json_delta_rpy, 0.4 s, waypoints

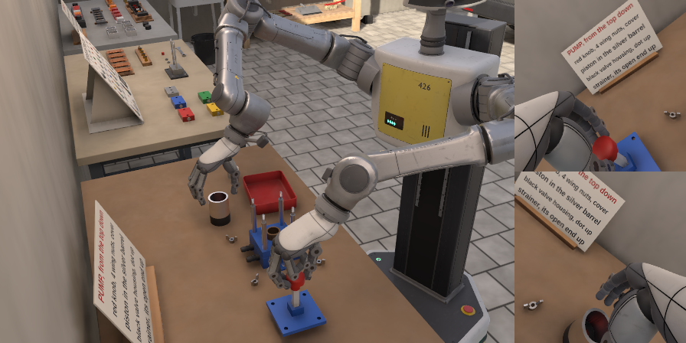R 682 -184 86, 0 0 -100, 93 -36 0, 71, tips 11 7 134, 25 94 136, 7 95 136, -12 95 131. L 787 198 122, 0 0 -100, -93 37 0, 28, tips 15 -28 134, 26 -72 135, 7 -72 135, -11 -47 60. Camera 1304 718 785, -55 -66 -51, -75 66 -5

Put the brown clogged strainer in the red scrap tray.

{"right": {"position": {"x": -1.4, "y": 37.6, "z": 56.9}, "rotation": {"roll": 0.0, "pitch": 0.1, "yaw": 0.0}, "thumb": {"thumb_x": 0.1, "thumb_y": -0.6, "thumb_z": -0.1}, "index": {"index_x": 0.0, "index_y": -0.5, "index_z": 0.0}, "middle": {"middle_x": 0.0, "middle_y": 0.2, "middle_z": 0.0}, "ring": {"ring_x": 0.0, "ring_y": 0.2, "ring_z": 0.0}}, "left": {"position": {"x": 0.2, "y": -0.5, "z": 0.4}, "rotation": {"roll": 0.1, "pitch": 0.4, "yaw": 0.0}, "grip": 0.12, "thumb": {"thumb_x": 3.0, "thumb_y": -34.0, "thumb_z": -12.0}, "index": {"index_x": -3.0, "index_y": 18.5, "index_z": -6.2}, "middle": {"middle_x": -1.2, "middle_y": 15.8, "middle_z": -7.3}, "ring": {"ring_x": 0.0, "ring_y": -0.1, "ring_z": 0.0}}}
